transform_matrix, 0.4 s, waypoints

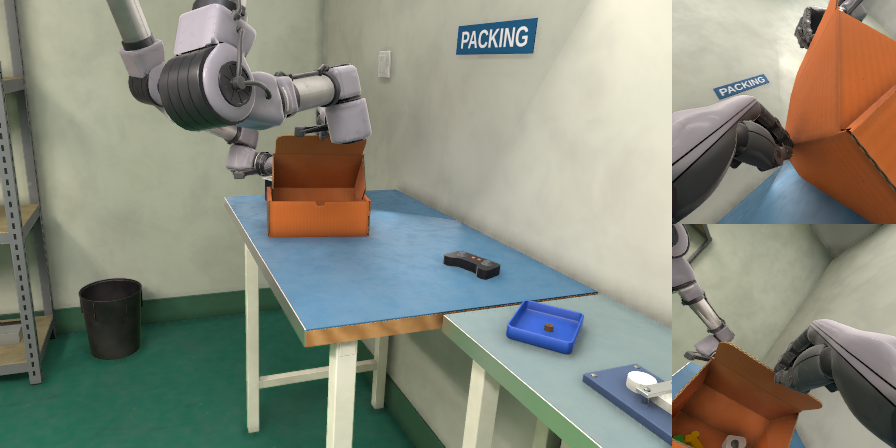R 342 -104 241, 50 57 -65, 43 48 76, 0, tips 15 43 124, 21 53 125, 5 53 125, -11 40 63, -27 38 57. L 465 37 87, 23 -75 -62, -17 59 -79, 0, tips 15 -45 123, 21 -55 126, 5 -51 125, -12 -41 60, -27 -39 54. Base. Camera -531 -857 377, 75 60 -28, 64 -77 4
right matrix: -0.750 0.430 0.503 0.342 0.662 0.483 0.573 -0.104 0.004 0.763 -0.647 0.241; gripper: 0.000; thumb: 0.015 0.043 0.124; index: 0.021 0.053 0.125; middle: 0.005 0.053 0.125; ring: -0.011 0.040 0.063; little: -0.027 0.038 0.057
left matrix: -0.959 -0.169 0.228 0.465 -0.284 0.595 -0.752 0.037 -0.009 -0.786 -0.618 0.087; gripper: 0.000; thumb: 0.015 -0.045 0.123; index: 0.021 -0.055 0.126; middle: 0.005 -0.051 0.125; ring: -0.012 -0.041 0.060; little: -0.027 -0.039 0.054
base: 0.000 0.000 0.000

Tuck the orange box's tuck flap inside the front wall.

right matrix: -0.751 0.369 0.548 0.331 0.661 0.413 0.627 -0.115 0.005 0.833 -0.554 0.198; thumb: 0.016 0.049 0.122; index: 0.021 0.051 0.125; middle: 0.005 0.050 0.124; little: -0.027 0.038 0.056
left matrix: -0.960 -0.169 0.225 0.463 -0.281 0.597 -0.752 0.036 -0.007 -0.785 -0.620 0.085; thumb: 0.015 -0.046 0.122; index: 0.021 -0.051 0.125; ring: -0.012 -0.041 0.059; little: -0.028 -0.039 0.054
